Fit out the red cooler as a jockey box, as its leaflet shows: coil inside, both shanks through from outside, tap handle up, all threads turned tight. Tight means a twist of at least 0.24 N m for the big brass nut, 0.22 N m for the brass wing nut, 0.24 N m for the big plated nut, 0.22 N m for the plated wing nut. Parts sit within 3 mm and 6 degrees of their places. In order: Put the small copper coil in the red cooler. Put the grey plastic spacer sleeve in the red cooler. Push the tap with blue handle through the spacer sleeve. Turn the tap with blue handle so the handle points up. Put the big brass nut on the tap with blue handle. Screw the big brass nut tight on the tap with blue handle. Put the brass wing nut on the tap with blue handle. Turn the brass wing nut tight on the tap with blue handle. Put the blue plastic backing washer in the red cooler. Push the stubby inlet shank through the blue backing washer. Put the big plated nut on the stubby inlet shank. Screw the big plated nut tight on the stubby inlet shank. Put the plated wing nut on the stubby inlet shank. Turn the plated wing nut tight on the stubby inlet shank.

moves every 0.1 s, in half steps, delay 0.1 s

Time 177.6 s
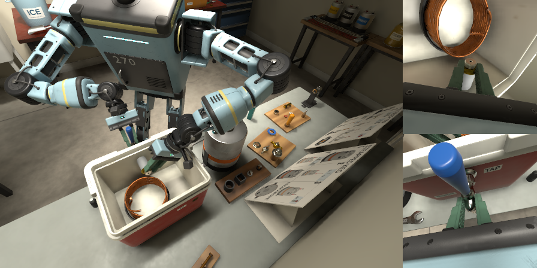C549 R444660366537573442416499445020e347623400 L463657339438574473437433461022e560584384

hold
R505510504503498500530 L496516495501500498526
hold
R504506501503498500500
L497502498
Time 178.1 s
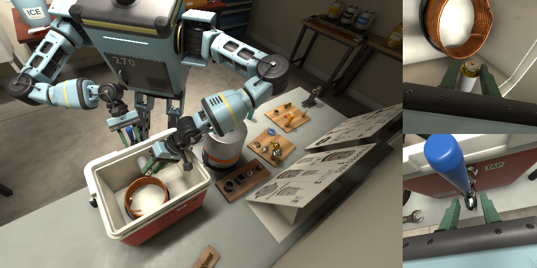C549 R444662367537574443417499445046e347624400 L463659338438574474437433461045e560585383

R502496504 L502496501
R496488512 L511488506
R487476520 L520474507
R480458530 L524446511
R476442535e479468494 L523420510
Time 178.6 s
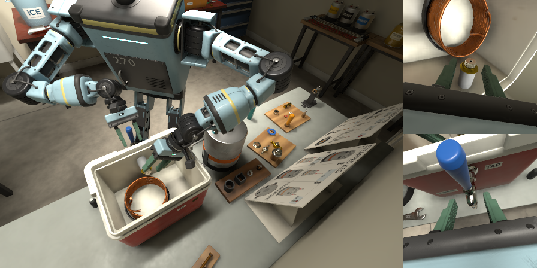C549 R443658370538574444417500444050e346623400 L465654339438574474437433461048e562584385

R482422524e488452486 L514398505
R492406507e501442478 L504384501
R501396496e509434474 L500378497
R502392494e512432474 L500382500
R500392503e512430477 L500404500
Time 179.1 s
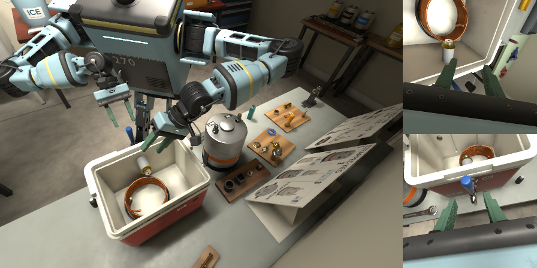C549 R440633373538574444417500444050e344610396 L468625340438574473437433461048e568575393

R497396510 L500432500
R496414512 L498464499
R496438509
R498470506 L498500499
hold
